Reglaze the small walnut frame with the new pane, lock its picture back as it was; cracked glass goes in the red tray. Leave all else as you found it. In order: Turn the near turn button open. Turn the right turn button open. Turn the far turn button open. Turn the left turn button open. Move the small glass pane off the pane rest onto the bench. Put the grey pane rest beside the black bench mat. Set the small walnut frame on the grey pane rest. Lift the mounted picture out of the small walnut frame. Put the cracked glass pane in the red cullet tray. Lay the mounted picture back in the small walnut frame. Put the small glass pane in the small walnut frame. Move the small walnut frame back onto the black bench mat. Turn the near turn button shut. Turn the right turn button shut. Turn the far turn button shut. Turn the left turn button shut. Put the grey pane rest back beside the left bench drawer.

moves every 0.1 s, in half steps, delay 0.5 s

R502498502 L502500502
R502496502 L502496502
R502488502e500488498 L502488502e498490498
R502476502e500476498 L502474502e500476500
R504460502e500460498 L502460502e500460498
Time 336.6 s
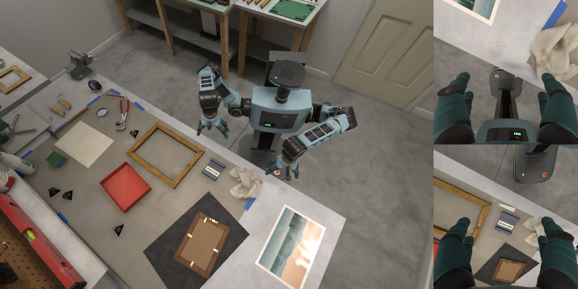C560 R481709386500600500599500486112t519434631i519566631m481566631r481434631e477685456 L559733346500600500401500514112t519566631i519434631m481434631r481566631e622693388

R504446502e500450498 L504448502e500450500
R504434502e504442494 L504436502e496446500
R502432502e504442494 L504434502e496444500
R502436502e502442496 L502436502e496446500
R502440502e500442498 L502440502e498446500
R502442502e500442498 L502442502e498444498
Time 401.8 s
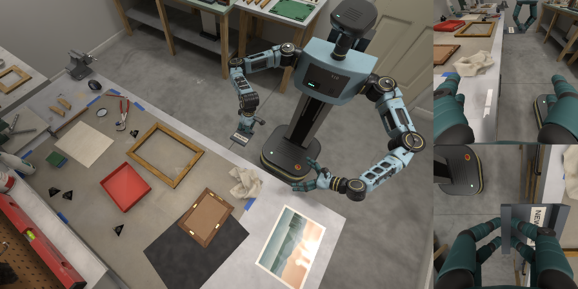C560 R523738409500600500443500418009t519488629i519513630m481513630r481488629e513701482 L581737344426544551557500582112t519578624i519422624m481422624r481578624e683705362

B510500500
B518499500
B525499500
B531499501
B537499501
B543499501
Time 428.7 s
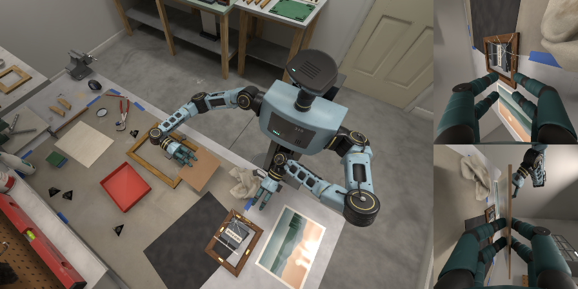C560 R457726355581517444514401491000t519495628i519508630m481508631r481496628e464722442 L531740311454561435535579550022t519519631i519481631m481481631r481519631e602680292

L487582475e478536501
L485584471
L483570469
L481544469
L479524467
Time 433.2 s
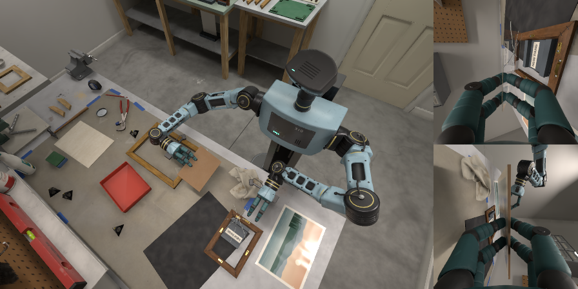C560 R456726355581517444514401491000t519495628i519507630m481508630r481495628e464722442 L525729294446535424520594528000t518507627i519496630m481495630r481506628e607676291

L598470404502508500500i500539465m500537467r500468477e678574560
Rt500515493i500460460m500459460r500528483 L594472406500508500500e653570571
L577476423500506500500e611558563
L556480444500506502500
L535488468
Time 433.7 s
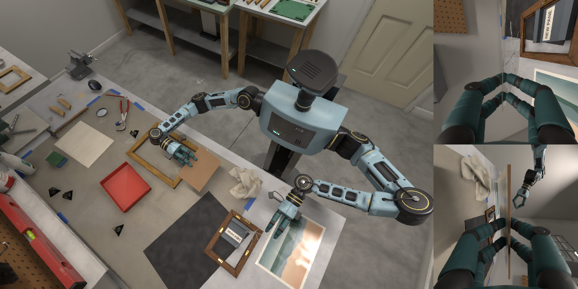C560 R457726355581517444514401491000t519495628i519507630m481508630r481495628e464722442 L542722275441538429524592529000t518507627i519496630m481495630r481506628e645678293

L521492483t500483492i500539464m500537466r500469478
L510496492
hold
Rt500518492i500462463r500530481
hold
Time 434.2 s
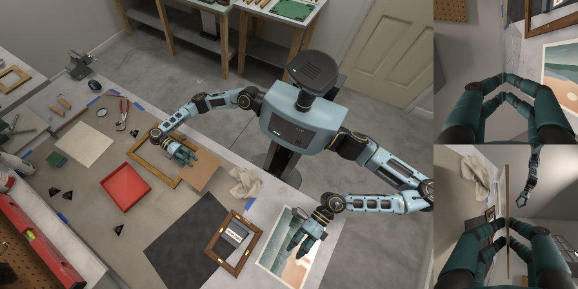C560 R457725355581517444514401491000t519494629i519506630m481507630r481494629e464722442 L557718261438539432526592529000t518507627i519497631m481495630r481506628e667690305

Rt500520489i500464465m500462462r500533478
Rt500523487i500466468m500464465r500535476
Rt500525486i500469471m500468469r500538473 B500500498
Rt500526485i500471474m500471473r500540471 B498499491
B496498481
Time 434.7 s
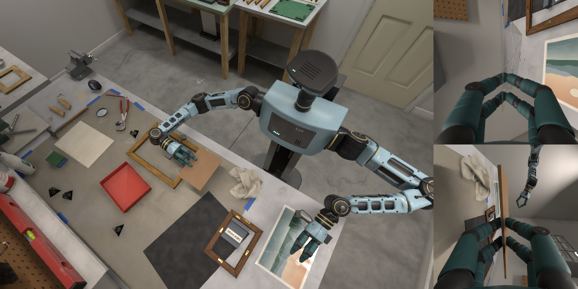C560 R457726355581517444514401490000t519490631i519503627m481504628r481491631e464722442 L558718260438539432526592529000t518507627i519497630m481495630r481506628e668690306

Lt500483492i500539463m500538465r500469479 B494497470
Ri500472476m500471474r500540470 B493497460
B491496451
B489495443
Rt500527484i500472477m500472476r500541469 B487494435
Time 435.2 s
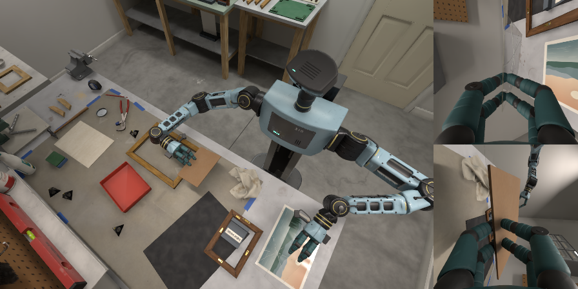C560 R456726359580517442514401490000t519488632i519499624m481499625r481489633e465722446 L554718261436539434527592528000t518508627i519497630m481495630r481506628e666690304

B486494429
Ri500473478r500541468 B485494424
B485494421
Ri500473479m500473478 Lt500484493i500539462m500538464r500469480 B484494418
B484493417
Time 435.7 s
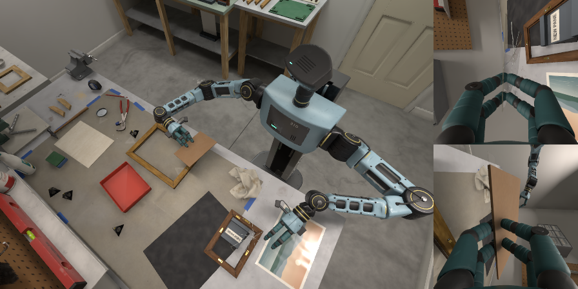C560 R451726389567517428512401488000t519488632i519499625m481499625r481489633e476722472 L529718274425539447531592523000t518508627i519497630m481495630r481506628e647690296

Rt500528483i500474480r500541467 B484493417
B484494419
B484494422
Ri500474481m500474480r500542466 B486494426
B487494432
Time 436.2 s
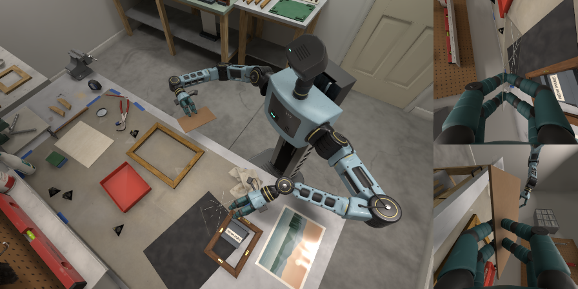C560 R454726436544517412508401485000t519488632i519500625m481500625r481489632e503722508 L497718304413539471537592513000t518508628i519497630m481496630r481507628e616690290

B488495439
Li500539461m500538463 B490496447
Rt500528482i500475482m500474481r500542464 B492496456
B493497465
B495498475
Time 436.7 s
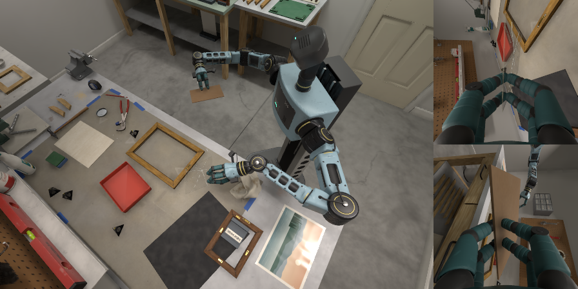C560 R471726478518517403503401484000t519489631i519500625m481500625r481489632e537722534 L475717340408539496539592502000t518508628i519497630m481495630r481507628e585690294

Ri500475483m500475481 B497499485
B500499493
Ri500476484m500475482 B506501490
B515504479
Lt500484494m500538462r500470481 B523506464
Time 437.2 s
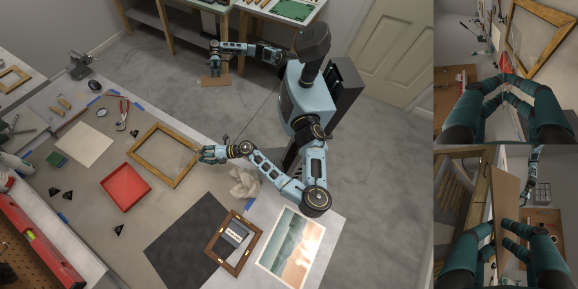C560 R484726499503517401501401483000t519489631i519500625m481500626r481489632e559722544 L468718361408539510539592496000t518508628i519497630m481496630r481507628e570690299

Rt500529481i500476485m500476484r500542463 B531507452
B538508441
B543509433
B547510426
Ri500477486r500542462 Li500540460m500538461 B550510423
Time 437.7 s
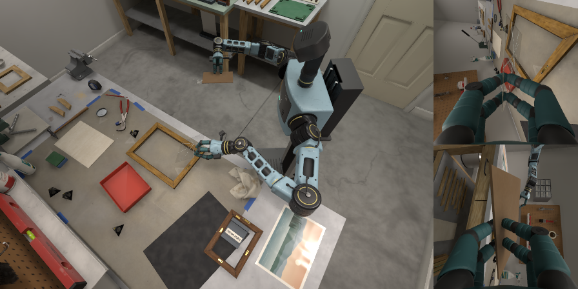C560 R485725505496517401500401483000t519489631i519500626m481500626r481489632e561722545 L459717369409539516538592493000t518508628i519497630m481496630r481507628e556690300

B550510422
Rm500477485r500543461 B549510423
B547510426
B543509433
Rt500529480i500478487m500477486r500543460 B537508442
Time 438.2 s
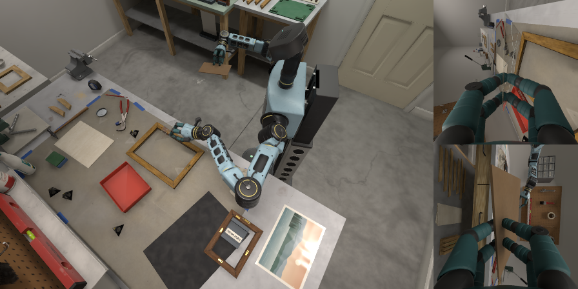C560 R484725527472517405495401484000t519489631i519501626m481501626r481489632e569722547 L426718401416539538535592484000t518508628i519497630m481496630r481507628e503690311

B530507453
B522505465
B514503478
Ri500479488m500478486r500543459
hold
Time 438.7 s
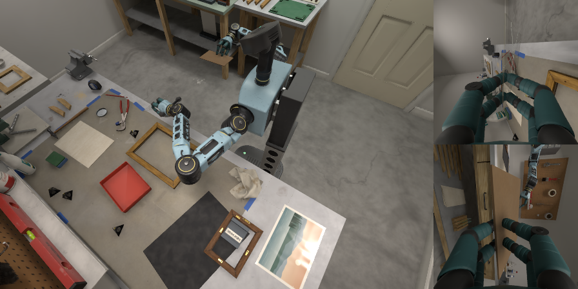C560 R489726549449517416491401486000t519489631i519501626m481501626r481490632e577722547 L401718442428539558531592476000t518508628i519497630m481496630r481507628e454690335

hold
Lt500485493i500540459m500539460r500471482
Rt500529479i500479489m500478487r500543458
hold
hold
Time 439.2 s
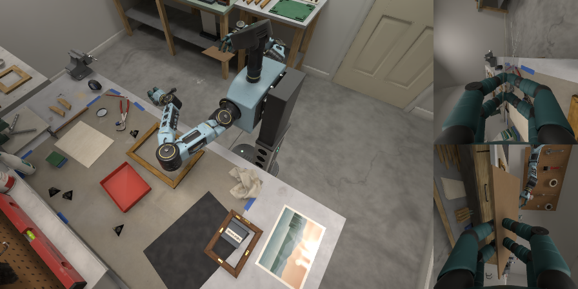C560 R492726555443517419490401486000t519489631i519501626m481501626r481490632e580722546 L396718455433539563528592474000t518508628i519497630m481496630r481507628e441691344

Rt500529479i500479489m500478488r500543457
hold
hold
hold
Ri500472482m500471481r500541458
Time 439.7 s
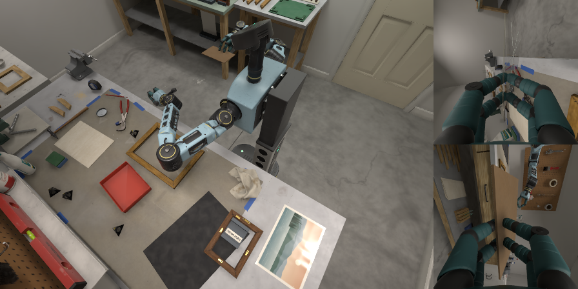C560 R492726555443517419490401486000t519490631i519502627m481502627r481490632e579722546 L396718455433539563529592474000t518508628i519497630m481496630r481507628e441690344

Rt500521486i500464474m500461471r500534465
Rt500516490i500459469m500457467r500530470
Lt500486494i500540458m500539459
Rr500530471
L500500490
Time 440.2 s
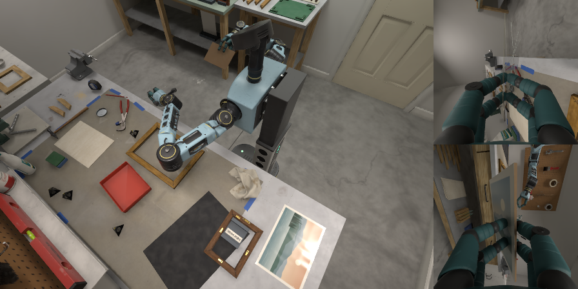C560 R492726554443517419490401486000t519501624i519511633m481512633r481502624e579722546 L396718455433539563529592474000t518508628i519497630m481496630r481507628e441690344

Rt500515491i500459468r500529473 L497500474
L490502446
L482502413
Rt500515491i500459467m500457466r500528474 L475504385
L472506369
Rt500514492i500458466r500528475 L470508363i500540457r500471483e627566437
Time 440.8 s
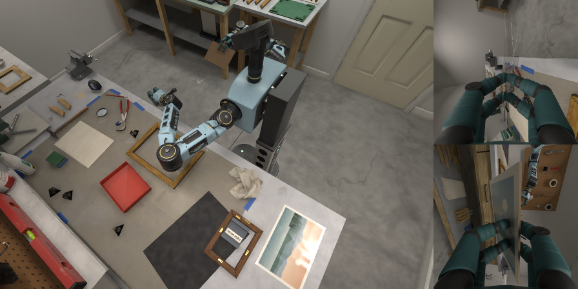C560 R492726555443517419490401486000t519500624i519511633m481512633r481502624e579722546 L396718454433539563528592474000t518508628i519497630m481496630r481507628e442691343

L470506363502500502500
Rm500457465r500527477 L468506362
L468506360e601508472
Rt500513493i500458465r500527478 L468506358e589500480
L468504358e577506487
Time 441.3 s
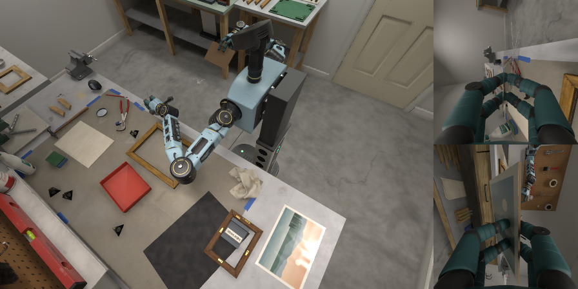C560 R492725554443517419490401486000t519500624i519511633m481512633r481501624e579722546 L392719435433539563529592474000t518508628i519497630m481496630r481507628e462703329

Rr500526479 L468504358e564520495
L468506360e548534502
Rt500513494i500458464m500457464r500526481 L470506361
L470506363500502502500
L470506363m500539458
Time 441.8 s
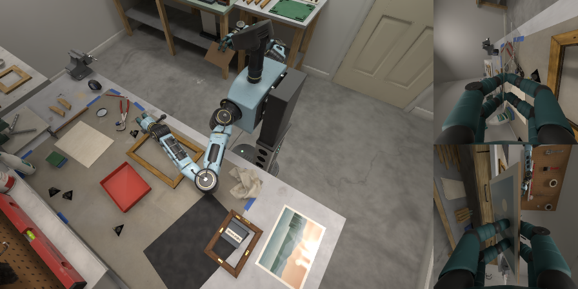C560 R492726554443517419490401486000t519499625i519510633m481512633r481501624e579722546 L386721408433538564528592474000t518508628i519497630m481496630r481507629e482707323

L470506363
Rt500512494m500457463r500525482 L470508363502500502500
L470508363
Ri500458463r500525483 L470508363
L470506363
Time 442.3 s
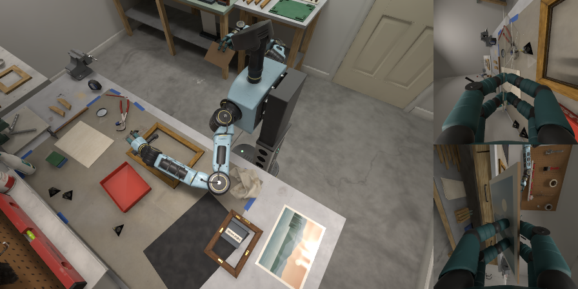C560 R492726554443517419490401486000t519499625i519510632m481511633r481501625e579722546 L380722380433538564528592474000t518508628i519497630m481496630r481507629e489714324

L470506365
Rt500511495m500457462r500524484 L470506367
L473506383
L480504409
Ri500458461m500457461r500523485 L487500439
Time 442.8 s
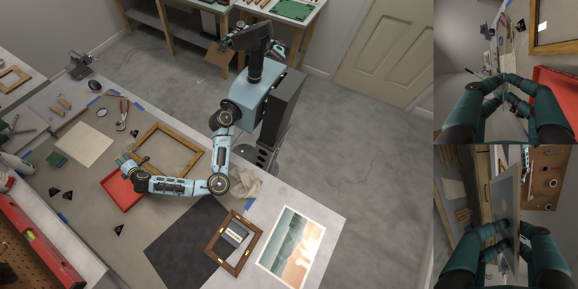C560 R492725554443517419490401486000t519499625i519510632m481511633r481500625e579722546 L374724353433537565527593475000t518508628i519497630m481496629r481507629e484717325

L493500466i500540456m500539457r499471483
L497498484
Rt500511496i500458462m500457460r500522487
hold
hold
